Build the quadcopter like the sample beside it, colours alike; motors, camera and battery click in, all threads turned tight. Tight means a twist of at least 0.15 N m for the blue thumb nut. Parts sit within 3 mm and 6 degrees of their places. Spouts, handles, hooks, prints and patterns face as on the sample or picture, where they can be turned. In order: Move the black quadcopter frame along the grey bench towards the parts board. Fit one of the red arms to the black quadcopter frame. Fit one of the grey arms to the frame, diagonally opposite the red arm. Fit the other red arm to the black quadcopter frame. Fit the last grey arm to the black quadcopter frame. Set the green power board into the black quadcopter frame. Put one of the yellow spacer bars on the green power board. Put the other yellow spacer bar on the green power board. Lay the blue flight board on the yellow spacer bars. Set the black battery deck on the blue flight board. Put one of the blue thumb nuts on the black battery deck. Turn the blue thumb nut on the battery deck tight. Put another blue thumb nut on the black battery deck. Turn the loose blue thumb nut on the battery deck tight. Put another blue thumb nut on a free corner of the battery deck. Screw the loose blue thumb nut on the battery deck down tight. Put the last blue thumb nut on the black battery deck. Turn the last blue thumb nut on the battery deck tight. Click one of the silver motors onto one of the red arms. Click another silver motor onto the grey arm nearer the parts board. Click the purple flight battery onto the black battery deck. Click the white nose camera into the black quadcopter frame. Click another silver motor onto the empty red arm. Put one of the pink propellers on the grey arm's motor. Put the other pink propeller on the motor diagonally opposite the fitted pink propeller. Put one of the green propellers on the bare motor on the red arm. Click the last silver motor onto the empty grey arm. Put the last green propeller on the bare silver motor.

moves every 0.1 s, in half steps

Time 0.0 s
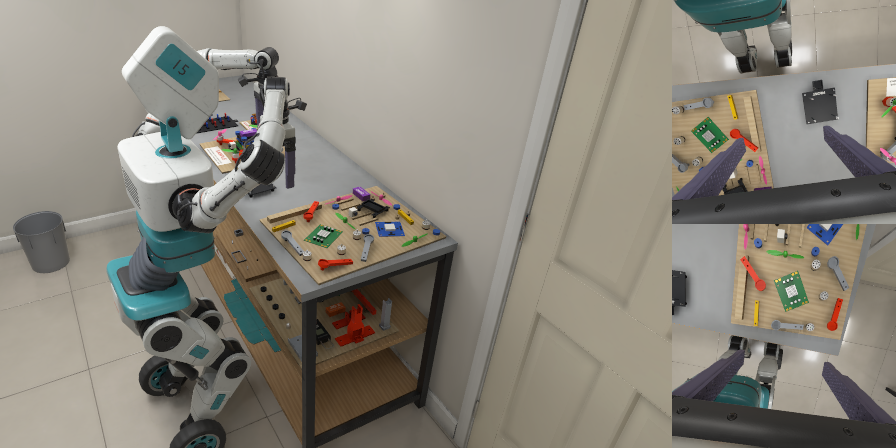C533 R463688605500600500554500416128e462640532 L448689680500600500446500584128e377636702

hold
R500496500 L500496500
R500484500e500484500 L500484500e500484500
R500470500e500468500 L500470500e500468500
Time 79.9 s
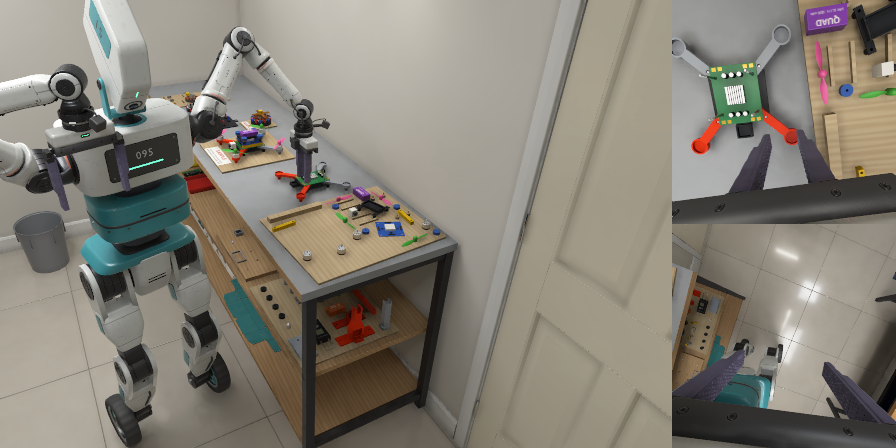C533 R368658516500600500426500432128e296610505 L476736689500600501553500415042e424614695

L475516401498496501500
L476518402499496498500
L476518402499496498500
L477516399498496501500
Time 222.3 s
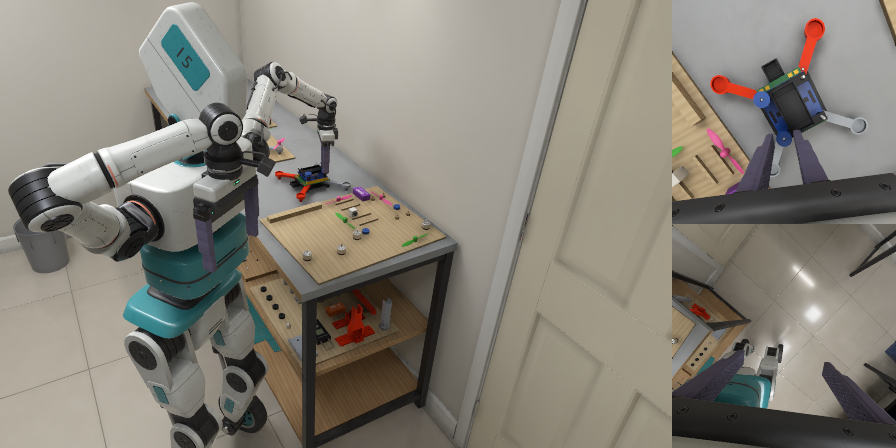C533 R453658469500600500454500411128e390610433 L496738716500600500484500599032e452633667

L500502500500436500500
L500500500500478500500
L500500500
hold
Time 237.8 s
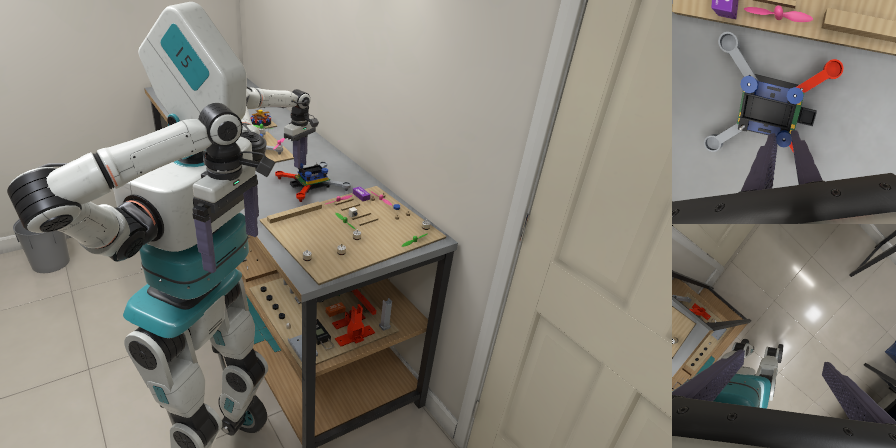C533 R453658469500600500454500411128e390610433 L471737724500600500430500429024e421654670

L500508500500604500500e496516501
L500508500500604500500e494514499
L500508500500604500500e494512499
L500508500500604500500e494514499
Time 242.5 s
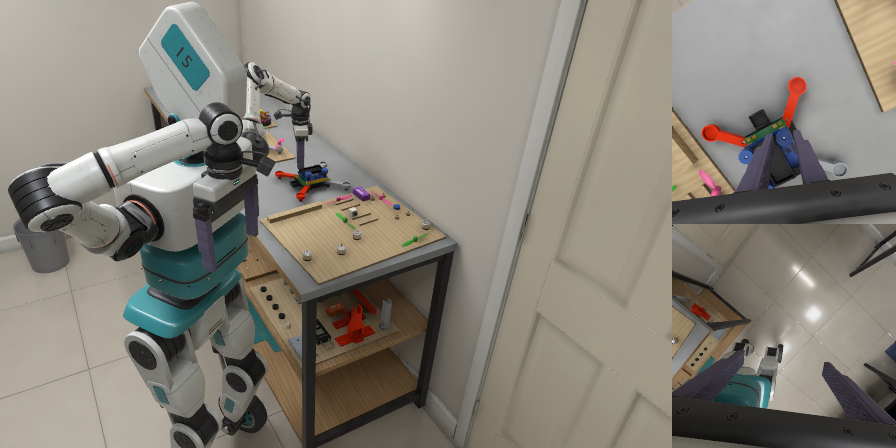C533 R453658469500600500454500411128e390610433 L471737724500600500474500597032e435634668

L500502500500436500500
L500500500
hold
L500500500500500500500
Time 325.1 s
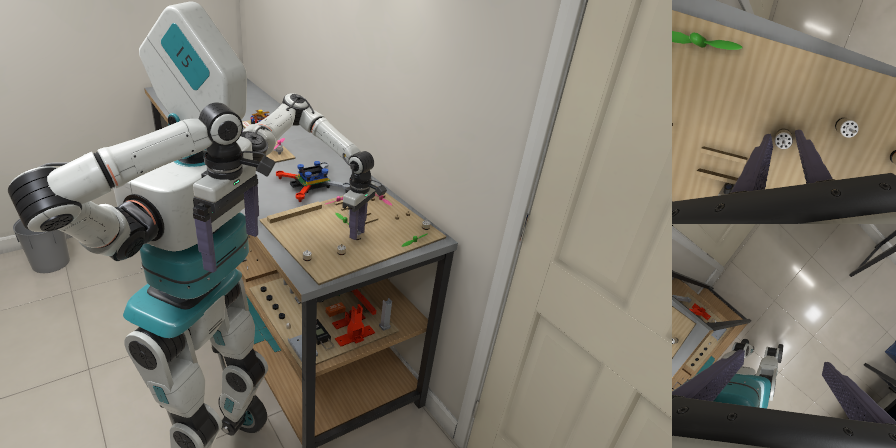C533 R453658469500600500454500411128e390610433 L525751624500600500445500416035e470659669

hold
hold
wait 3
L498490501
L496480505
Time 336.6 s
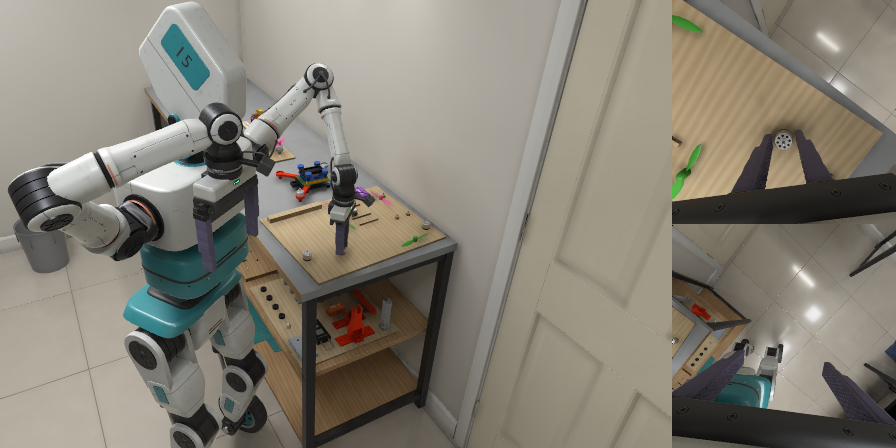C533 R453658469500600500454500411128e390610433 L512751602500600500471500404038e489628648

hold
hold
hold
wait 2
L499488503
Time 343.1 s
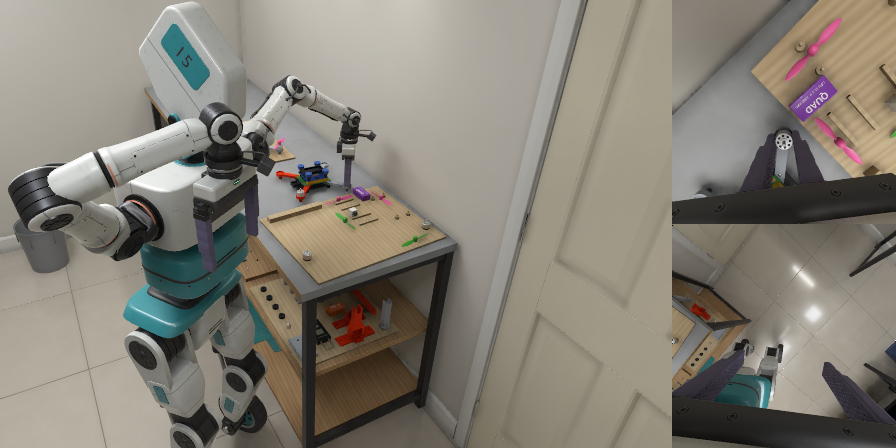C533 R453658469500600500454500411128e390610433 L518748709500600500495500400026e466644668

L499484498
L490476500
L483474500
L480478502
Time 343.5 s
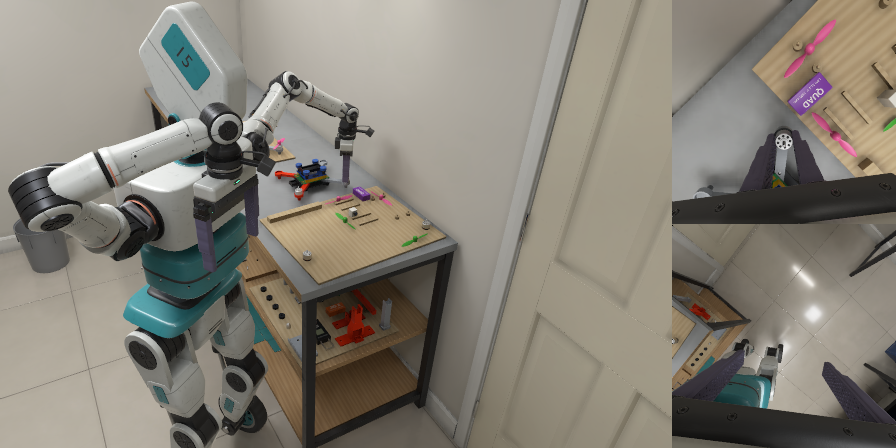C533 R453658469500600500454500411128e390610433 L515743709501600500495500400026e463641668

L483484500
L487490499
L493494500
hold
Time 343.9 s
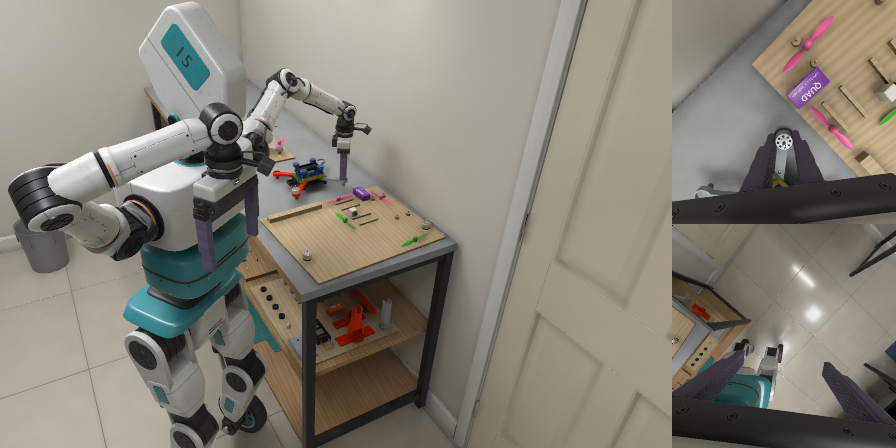C533 R453658469500600500454500411128e390610433 L513742709501600500495500400026e461639668

hold
hold
L499508498
L499516498
L500522500
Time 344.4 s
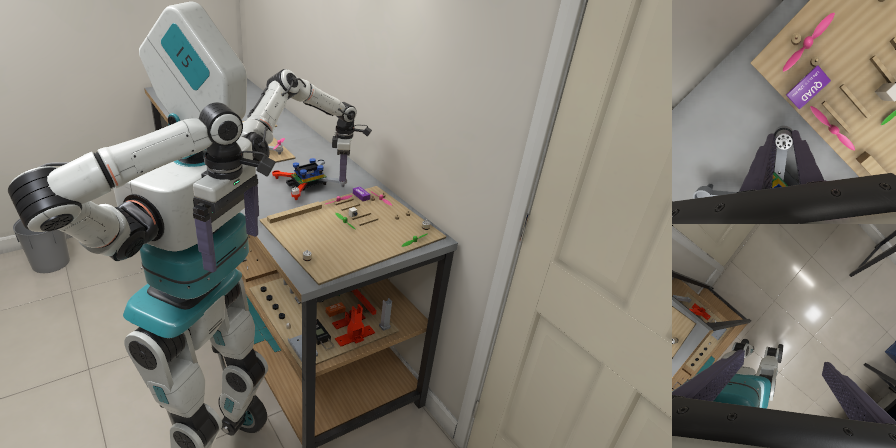C533 R453658469500600500454500411128e390610433 L513743709500600500495500400026e462640668

L498522501
L500518500
L500510500
hold
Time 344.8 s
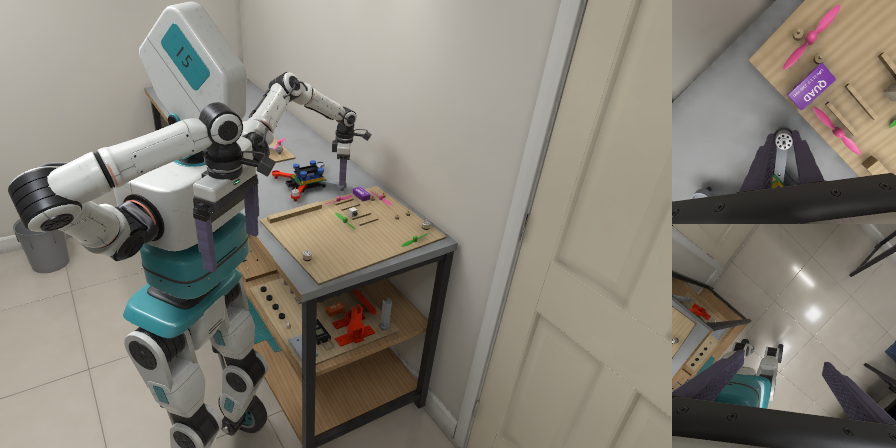C533 R453658469500600500454500411128e390610433 L513747709499600500495500400026e463642668

hold
hold
L500500500499500498512
hold
hold
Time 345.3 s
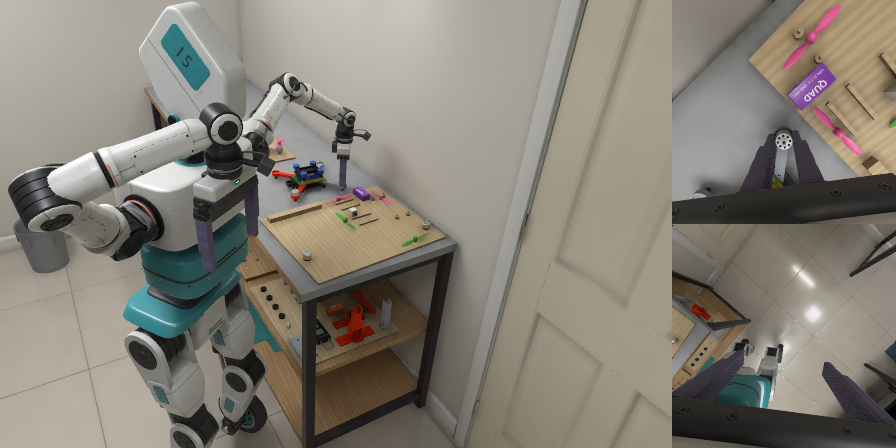C533 R453658469500600500454500411128e390610433 L513748709500600499495499400026e463642668

hold
hold
hold
hold
hold
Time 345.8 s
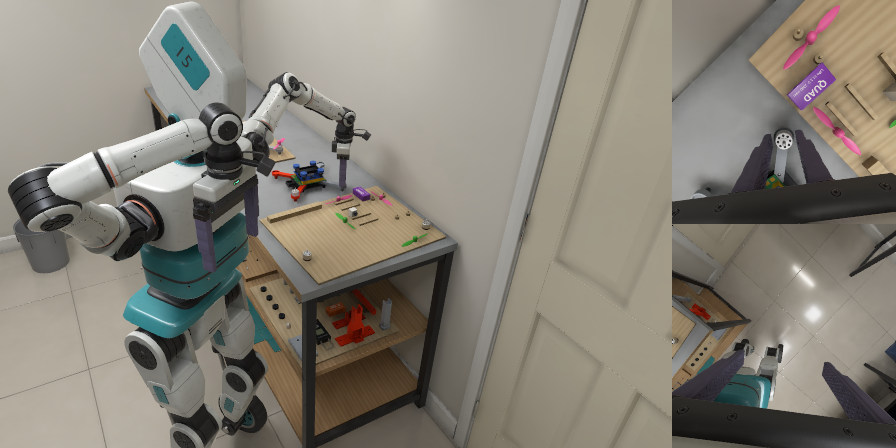C533 R453658469500600500454500411128e390610433 L513747709500600499495499400038e463642668

L500490500
L502476499
L505458494500494500500
L512448489500486500500
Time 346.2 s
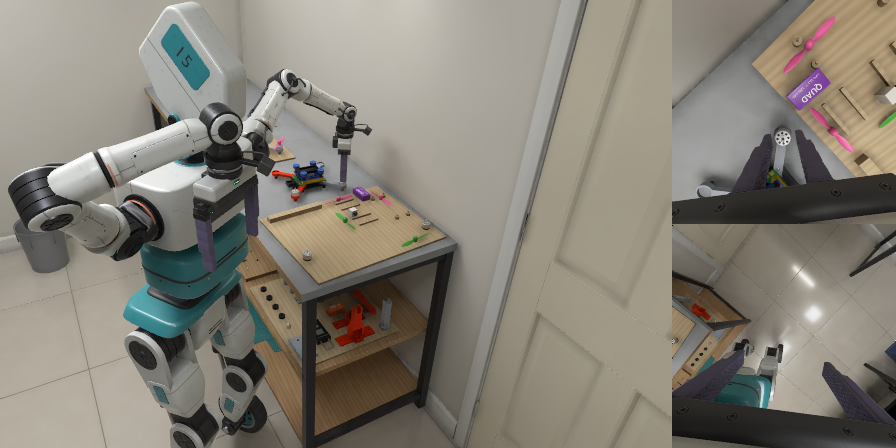C533 R453658469500600500454500411128e390610433 L514741708500600499498499400038e462639668

L525464480500476500500e503484493
L535490473500468500500e514498495
L539510468500464500500e522506497
L539516468500462500500
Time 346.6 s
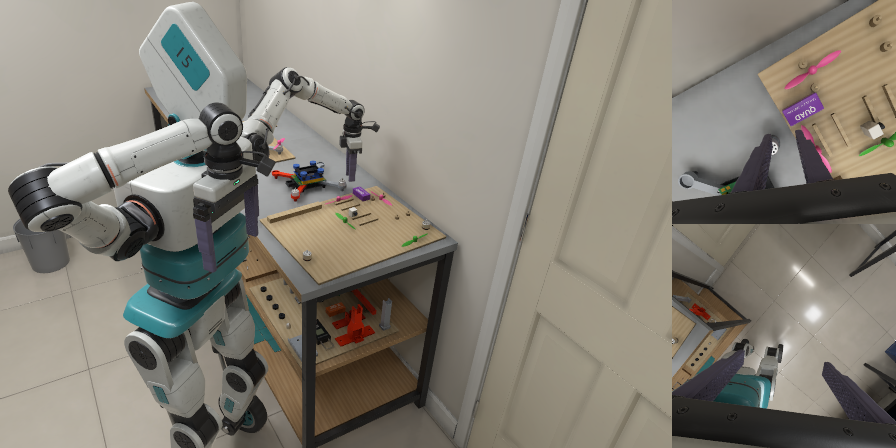C533 R453658469500600500454500411128e390610433 L521739702500600500522500403038e464637667

L540516470500462500500
L540518470500462500500
L533516474500468500500
L527512479500474500500
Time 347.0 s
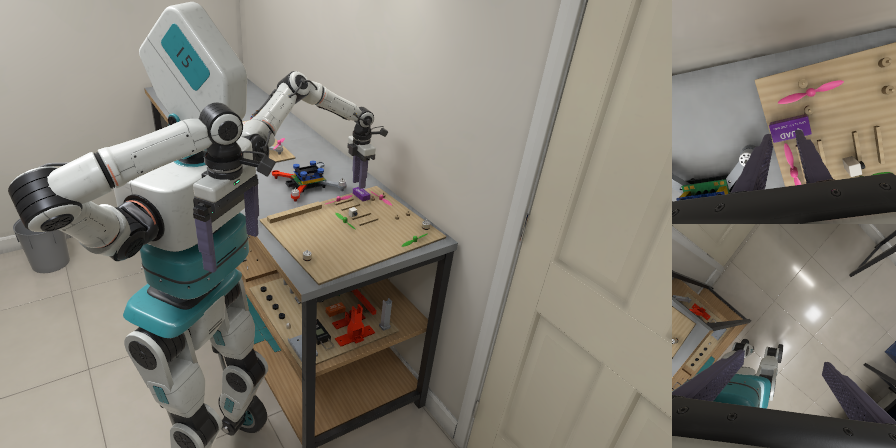C533 R453658469500600500454500411128e390610433 L529743696500600500547500412038e470640665

L517506486500482500500
L509506492500492500500
hold
hold
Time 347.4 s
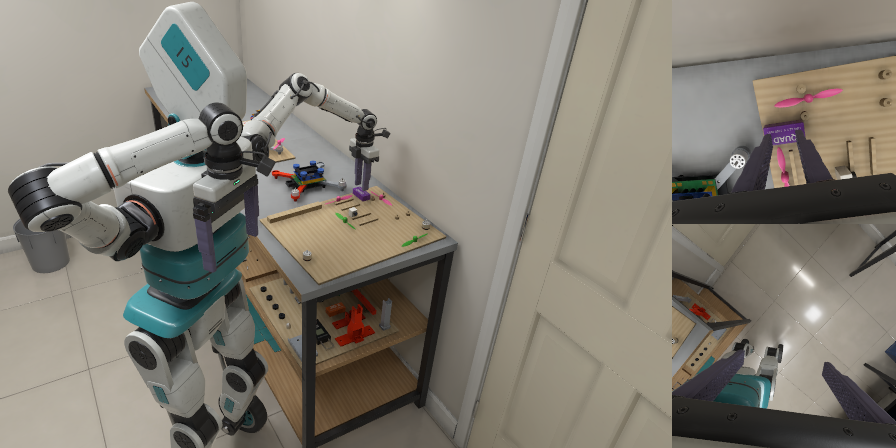C533 R453658469500600500454500411128e390610433 L531744695500600500552500415038e472641665

hold
L500498500500498500540
L500500500500498500540
L500500500500500500540
L500500500500500500540
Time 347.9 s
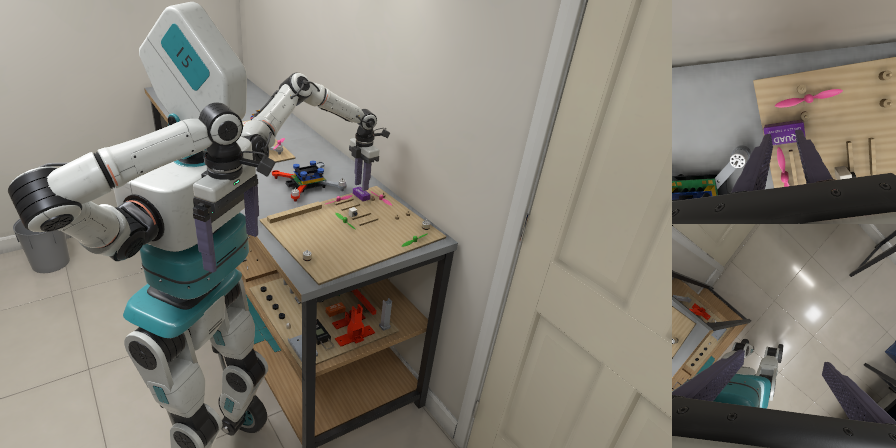C533 R453658469500600500454500411128e390610433 L531743695500600500553500415047e471641665

L500500500500500500539
hold
hold
hold
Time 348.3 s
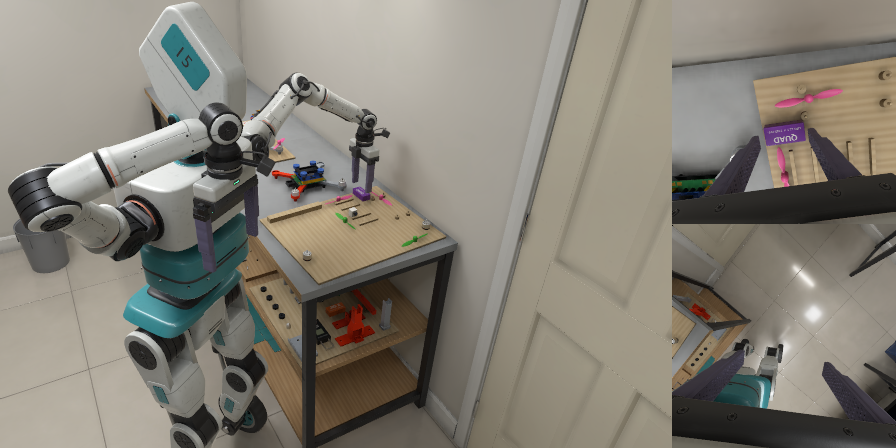C533 R453658469500600500454500411128e390610433 L531743695500600500553500415082e471641665

hold
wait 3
L502502499
L502510499
L502520499
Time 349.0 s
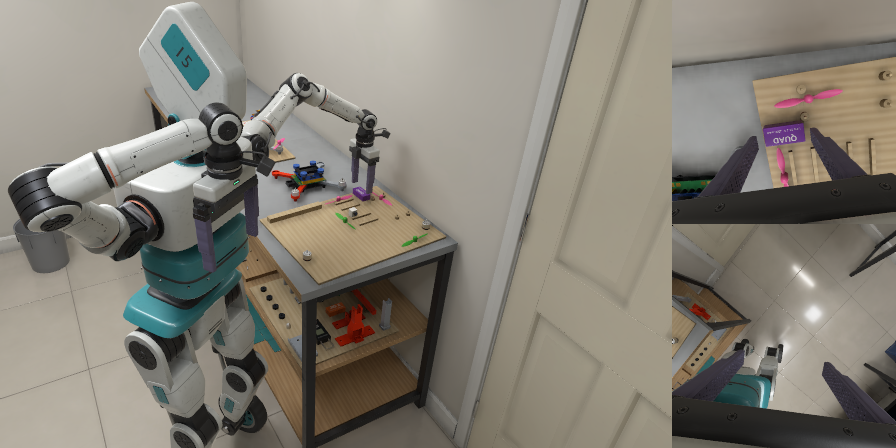C533 R453658469500600500454500411128e390610433 L531744695500600500553500415086e472642665

L502528499
L500530500
L500522500
L500512500
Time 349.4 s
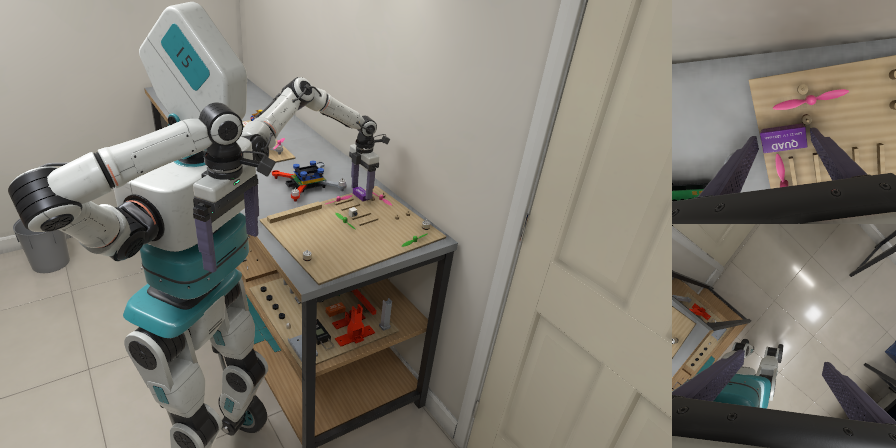C533 R453658469500600500454500411128e390610433 L531750695500600500553500415086e473645666

L500506500
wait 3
L500498500500500500460
L500500500500500500460
L500500500500500500460
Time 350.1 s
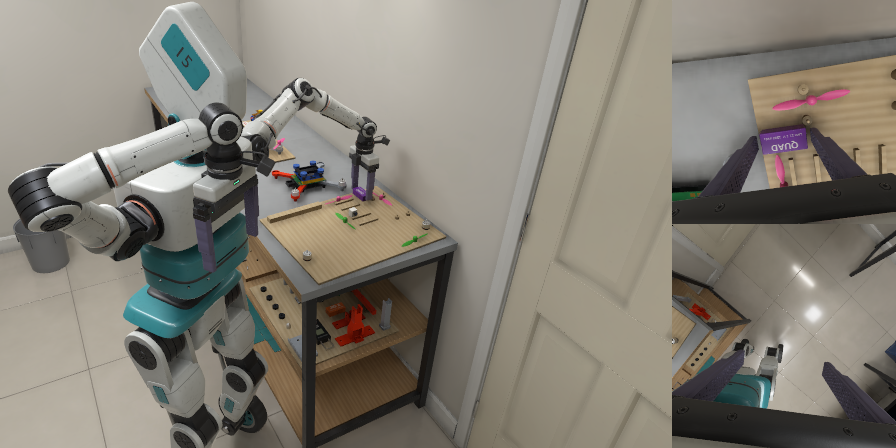C533 R453658469500600500454500411128e390610433 L531751695500600500553500415086e473645666

hold
hold
L500500500500500500460
L500500500500500500490
L500500500500500500490
L500500500500500500490
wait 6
L500490500
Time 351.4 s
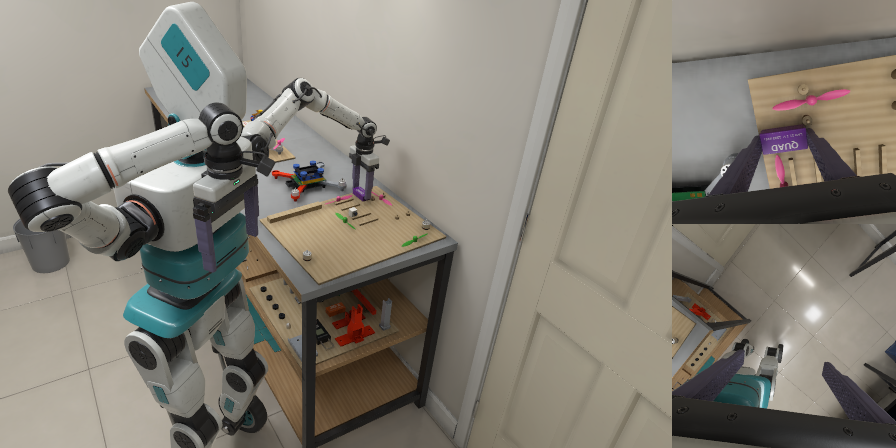C533 R453658469500600500454500411128e390610433 L531751695500600500553500415071e473645666

L500476500
L498454501502502499500
L492438503500506500500
L481440511500518500500
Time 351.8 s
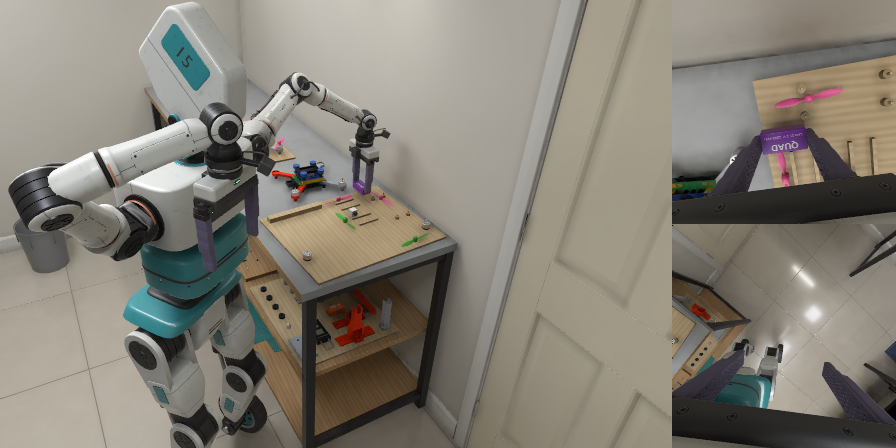C533 R453658469500600500454500411128e390610433 L530742695500600501551500414071e471640665

L468456517499528498500
L459474521498534501500
L459484521498536501500
L459490521500536500500
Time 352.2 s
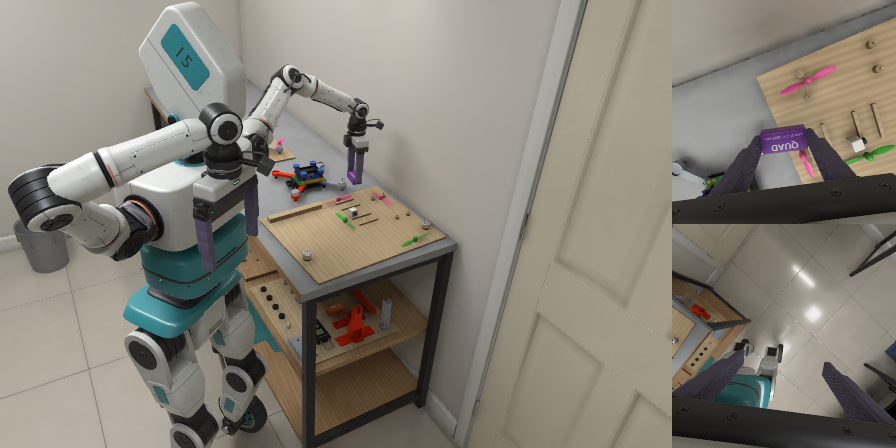C533 R453658469500600500454500411128e390610433 L523735699500600500529499404071e464635665

L459492521501536502500
L458492524501536502500
L458492524500536500500
L459490521500536500500
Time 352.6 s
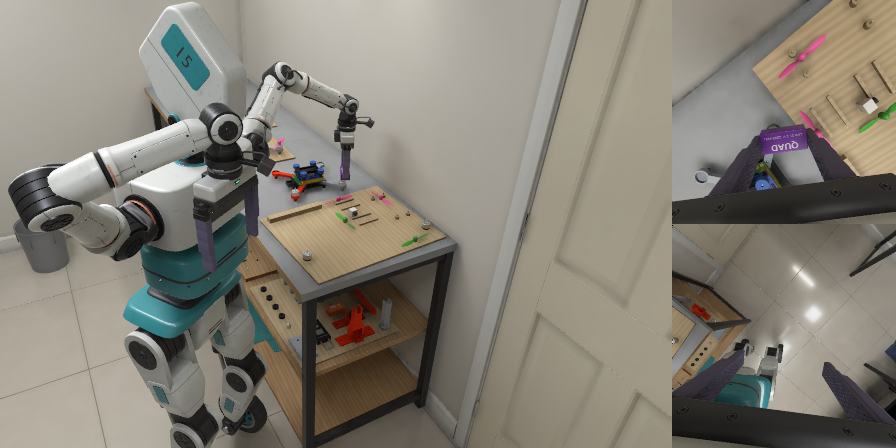C533 R453658469500600500454500411128e390610433 L514733704500600500501500400071e457633666

L459490521500536500500
L459492521501536502500
L459492521501536502500
L459492521500538500500
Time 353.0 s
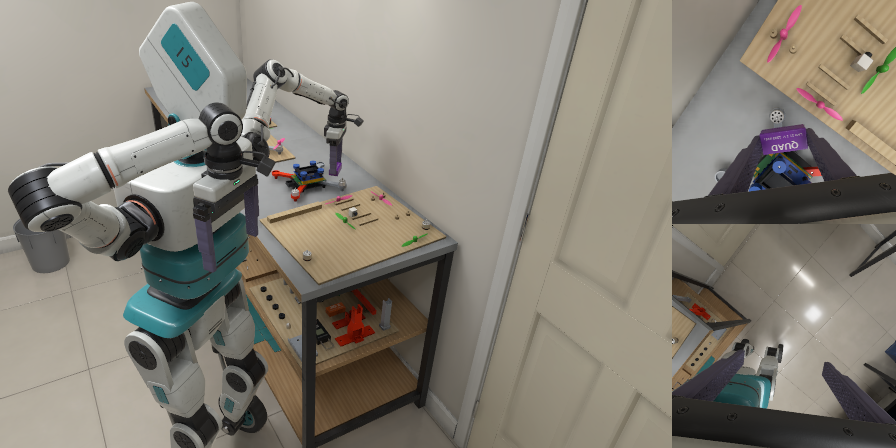C533 R453658469500600500454500411128e390610433 L505732709500600500474500403071e451632667

L460494523500538500500
L460496523500536500500
L459496521500536500500
L457496522501536502500
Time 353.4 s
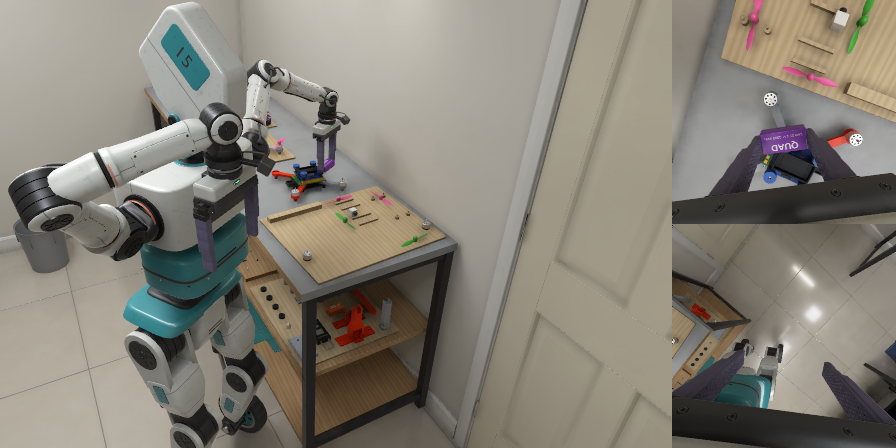C533 R453658469500600500454500411128e390610433 L497731713501600500451500413071e444633668

L459498521501536502500
L460500523500536500500
L460500523500536500500
L459500521500536500500
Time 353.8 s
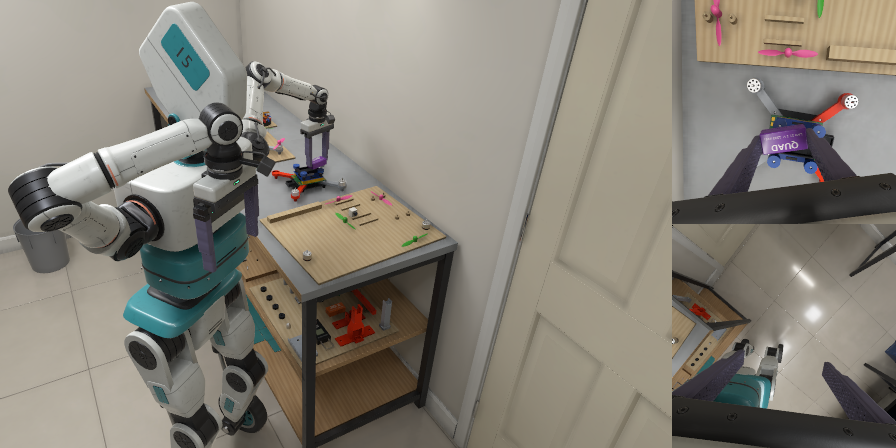C533 R453658469500600500454500411128e390610433 L488731718501600500429500429071e438635668

L459500521501536502500
L466498518500530500500
L474498515500524500500
L481500511501516502500
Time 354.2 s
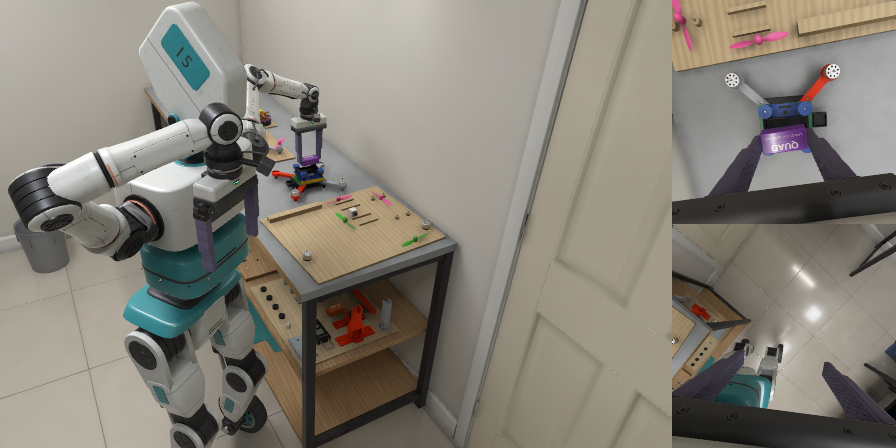C533 R453658469500600500454500411128e390610433 L480731722501600500414501449071e433637669

L489500505501510502500
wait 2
L500500500
hold
L502500499
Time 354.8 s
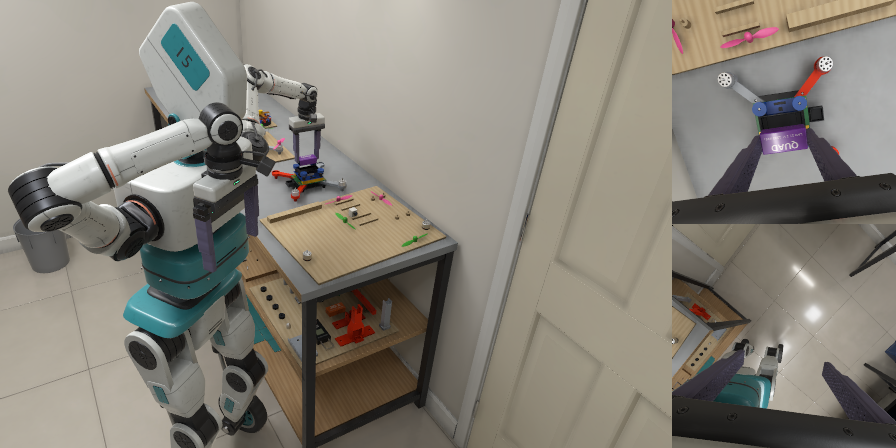C533 R453658469500600500454500411128e390610433 L478731723500600501411500455071e433637669

L506502491
L510506486499500498500
L508510487e497506502
L506514491e497508502
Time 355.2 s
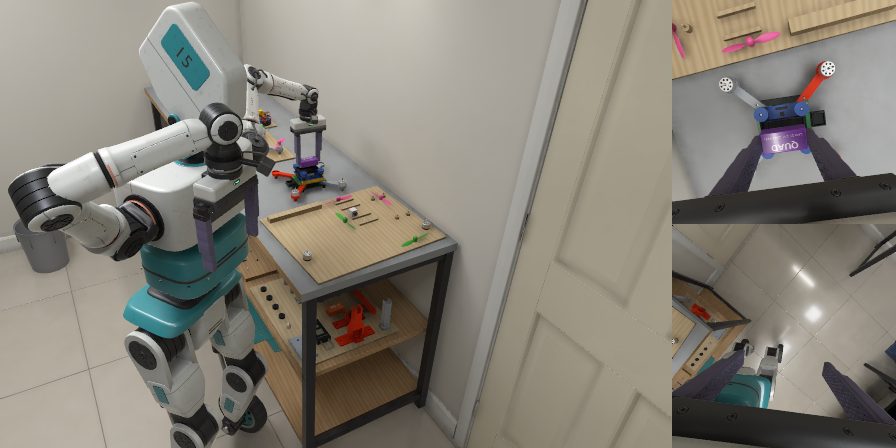C533 R453658469500600500454500411128e390610433 L479732721501600500411501455071e432637669

L502514496e499508503
L499514498
L500514500
L500514500
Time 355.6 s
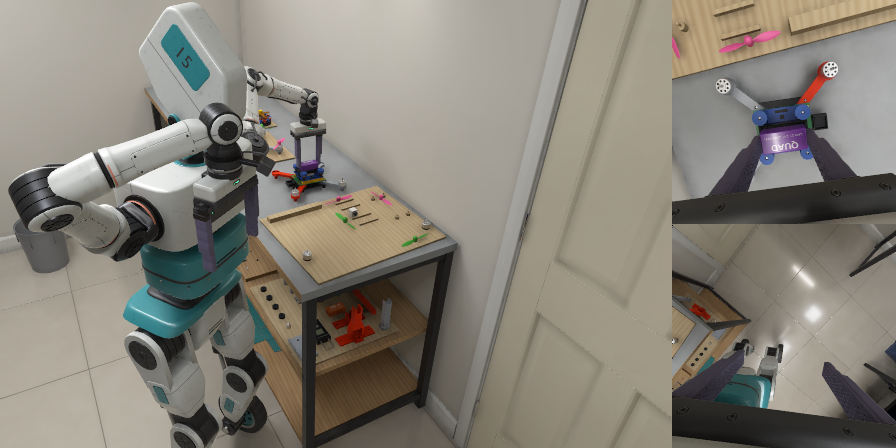C533 R453658469500600500454500411128e390610433 L479735721501600500411500454071e432639669

L500518500
L500526500
L502534499
L502542499
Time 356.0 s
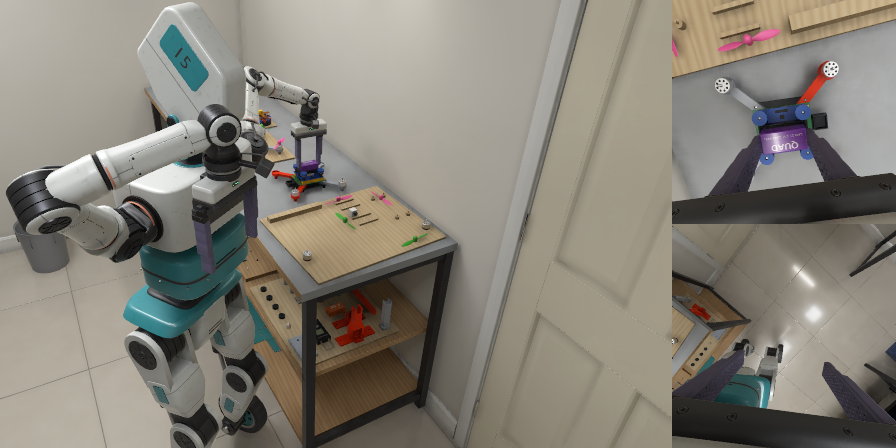C533 R453658468500600500454500411128e390610433 L479735720500600501411500454071e434639669

L500546500
L501546502
L499544503
hold
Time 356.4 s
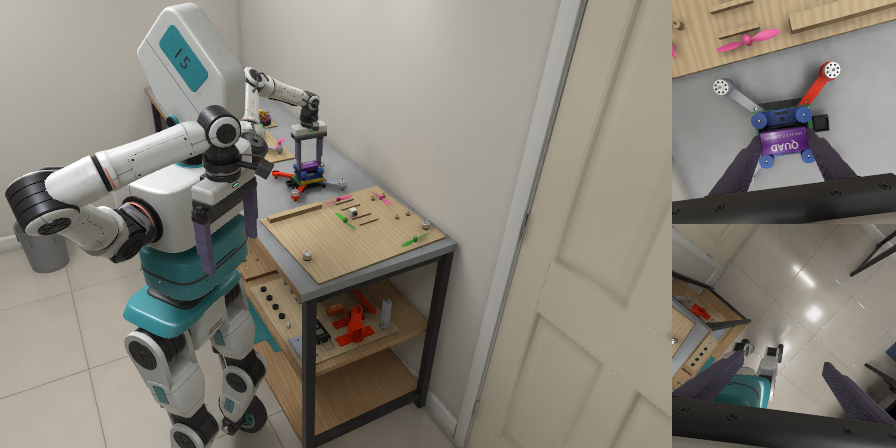C533 R453659468500600501454501411128e390610433 L480737720500600501411500455072e434640670

hold
hold
L499526506
L499518506
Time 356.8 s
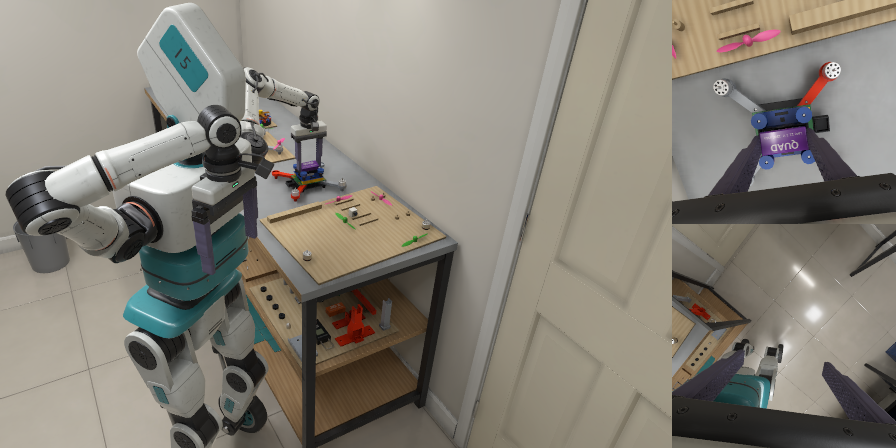C533 R453659468500600500454500411128e390610433 L480737720500600501411501455071e433640670

L499510506
L497502507
L497498507
L499496503
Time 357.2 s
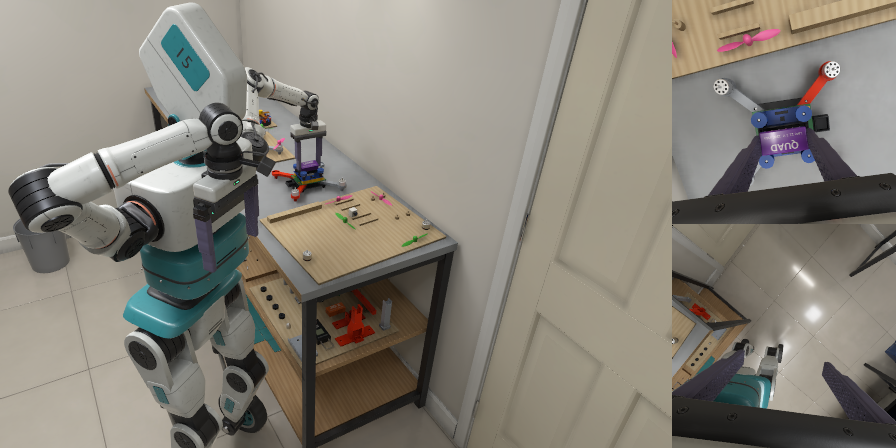C533 R453658469500600500454500411128e390610434 L480737721501600500411501455071e433640670

L500496500
hold
hold
hold
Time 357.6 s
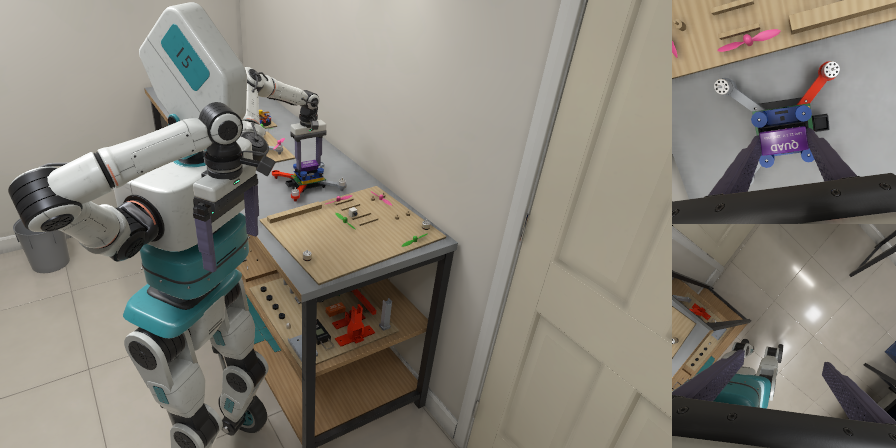C533 R453658469500600500454500411128e390610433 L480737720501600500411500455071e433639669

L500492500497500499500
L500486500493500497500
L499490498483500493500
L501496497474500487500
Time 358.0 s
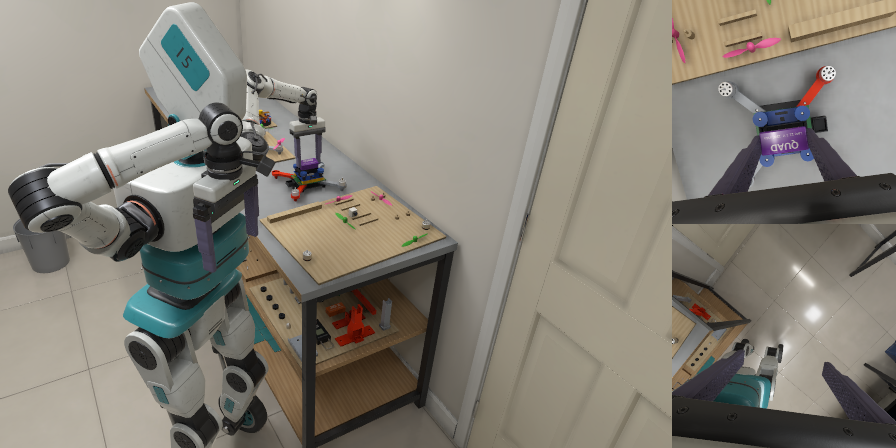C533 R453658469500600500454500411128e390610433 L479735720505599491411500455071e433642670

L501498497474500487500
L502500496480500489500
L502500499489500495500
hold
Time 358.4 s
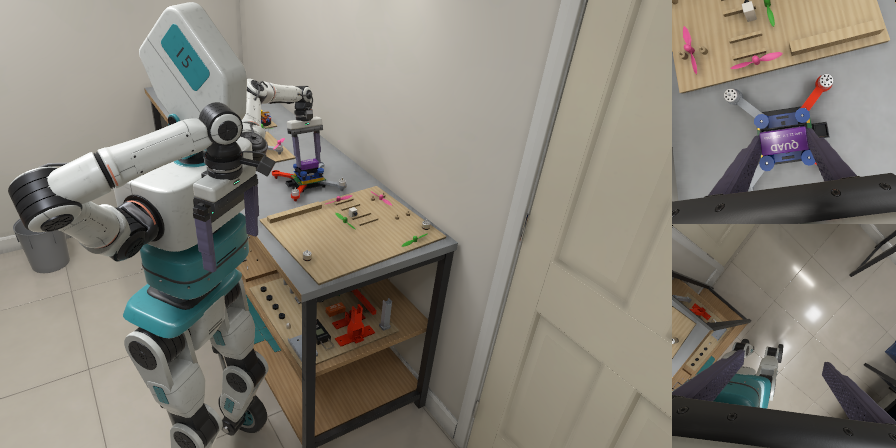C533 R453658469500600500454500411128e390610433 L480734720511597478411500455071e435650672

L500498500
hold
L500500500
L500506500
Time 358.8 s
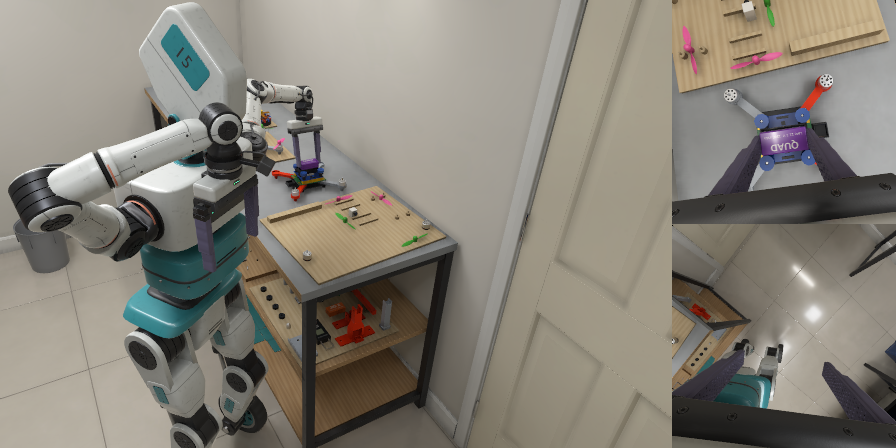C533 R453658469500600500454500411128e390610433 L480735720511597478411500455071e435650672

L500510500
L500510500
L500510500
L500508500
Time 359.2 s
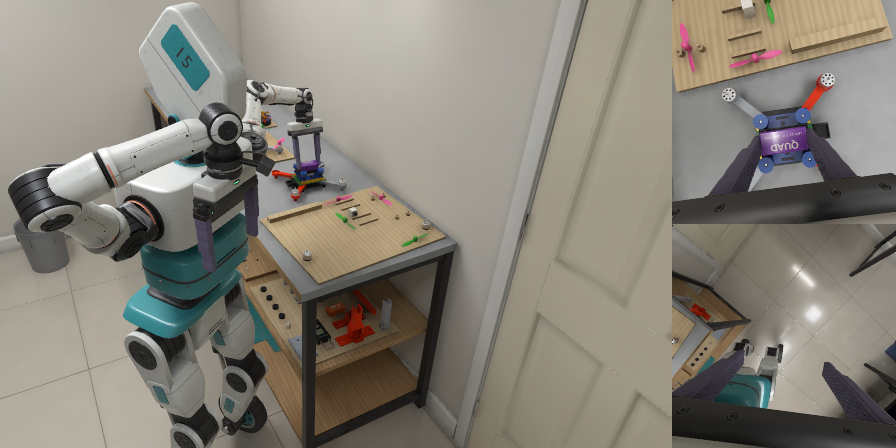C533 R453658469500600500454500411128e390610433 L480737720511597479411500454071e435651673

L499508498
hold
hold
L499506498500500500510
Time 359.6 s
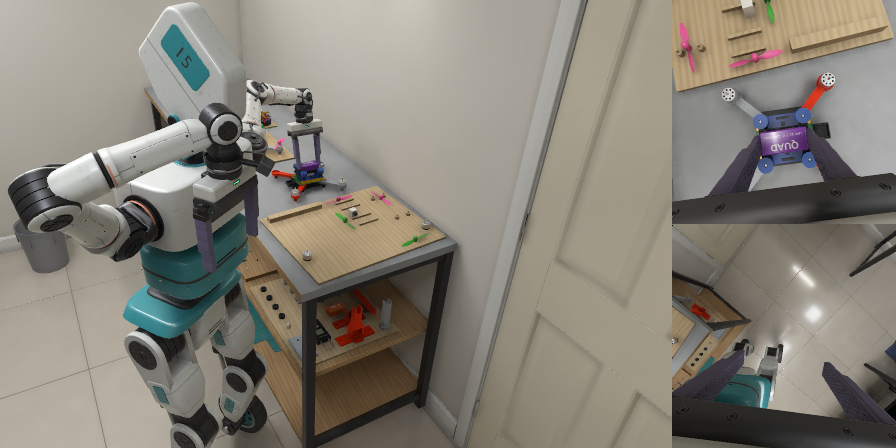C533 R453658469500600500454500411128e390610433 L480737720511597479411500454071e435651673

L499504498500500500509
hold
hold
hold
hold
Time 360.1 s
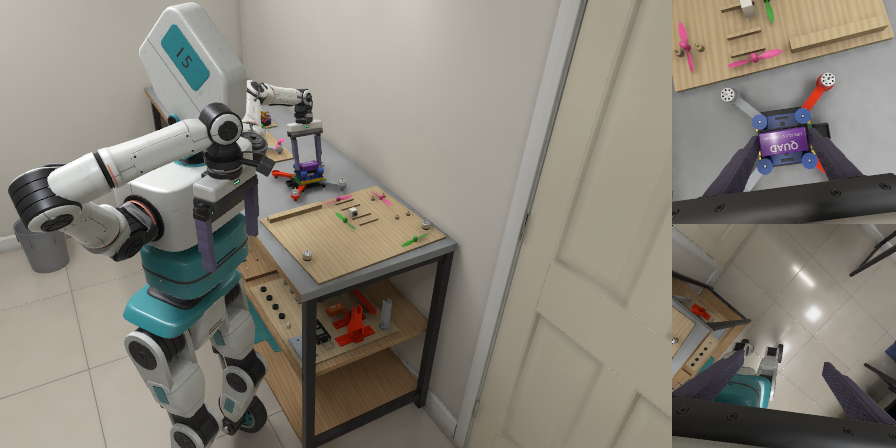C533 R453658469500600500454500411128e390610433 L480737720511597479411500454080e434651672

hold
hold
L499500503508500504500
L499498503517500510500
L498496501522500511500
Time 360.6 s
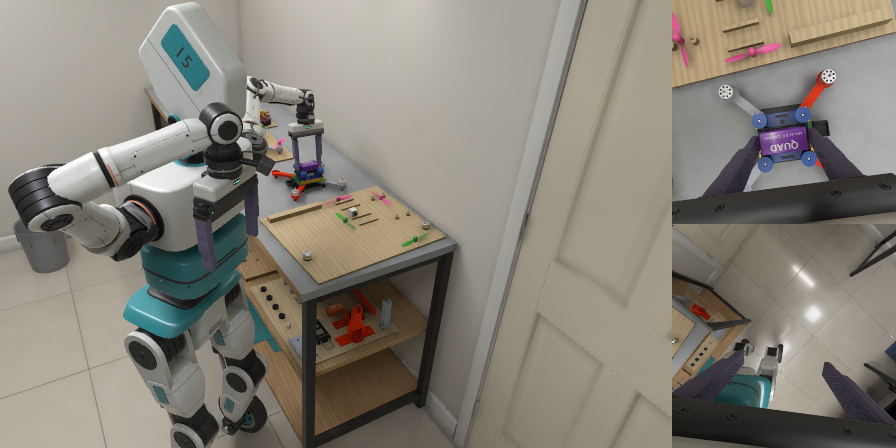C533 R453658469500600500454500411128e390610433 L480737720507599487411500454080e434647672

L500496500525500512500
L498498501520500511500
L500500500512500506500
L501500502507500503500
